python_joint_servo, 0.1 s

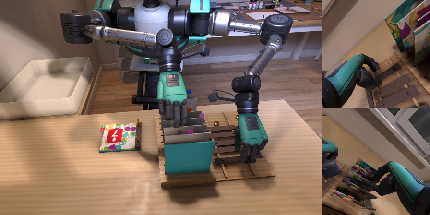R joints 115 4 -94 81 -119 73 -107, 582 142 185, 12 2 -99, 97 19 12, 11, tips 14 34 124, 23 60 126, 6 60 125, -10 40 66, -22 39 59. L joints 108 72 -106 106 57 -55 58, 580 344 51, 1 0 -100, -98 -20 -1, 26, tips 14 -26 125, 23 -68 126, 6 -67 125, -10 -41 66, -21 -39 60. Torso joints 176. Base. Camera 990 154 570, -76 -11 -64, -12 99 -3
right.servo_j([2.005, 0.061, -1.647, 1.416, -2.069, 1.266, -1.867])
right.gripper.move(0.011)
right.move_thumb(0.014, 0.034, 0.124)
right.move_index(0.023, 0.060, 0.126)
right.move_middle(0.006, 0.060, 0.125)
right.move_ring(-0.010, 0.040, 0.066)
right.move_little(-0.022, 0.039, 0.059)
left.servo_j([1.884, 1.258, -1.858, 1.843, 0.995, -0.956, 1.008])
left.gripper.move(0.026)
left.move_thumb(0.014, -0.026, 0.125)
left.move_index(0.023, -0.068, 0.126)
left.move_middle(0.006, -0.067, 0.125)
left.move_ring(-0.010, -0.041, 0.066)
left.move_little(-0.021, -0.039, 0.060)
torso.move(0.176)
base.move(0.000, 0.000, 0.000)

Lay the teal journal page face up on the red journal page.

right.servo_j([2.005, 0.062, -1.646, 1.416, -2.068, 1.265, -1.867])
right.move_thumb(0.014, 0.034, 0.125)
right.move_little(-0.021, 0.039, 0.059)
left.servo_j([1.877, 1.254, -1.859, 1.837, 0.992, -0.950, 1.010])
left.gripper.move(0.027)
left.move_thumb(0.015, -0.027, 0.125)
left.move_little(-0.021, -0.039, 0.059)
